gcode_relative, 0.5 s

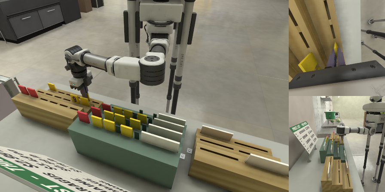R 453 -365 68, 0 -1 -100, -95 31 0, 5. Base. Camera 1110 -39 623, -77 -3 -64, -5 100 1

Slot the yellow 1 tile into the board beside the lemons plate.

G91 G1 X0.0 Y1.7 Z41.0 A0.0 B0.0 C0.0 S0.0
